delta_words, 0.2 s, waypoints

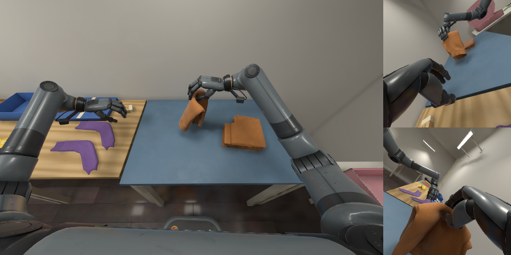R 11 346 458, -60 79 7, -79 -61 9, 4, tips 18 42 121, 25 62 125, 6 62 125, -13 57 122. L -358 450 442, 40 91 13, -86 42 -29, 39, tips 17 -19 123, 26 -75 125, 6 -75 125, -15 -75 121. Base. Head 2 50. Camera 1341, 0 77 64, 100 0 0

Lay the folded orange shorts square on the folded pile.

R right 40 up 5 near 5 ccw 1 tipright 2 close 4t503525488i498478491m500488495r500498499 L right 1 tipaway 0 close 1t500500500i500500500m500501500r500500500 E499500
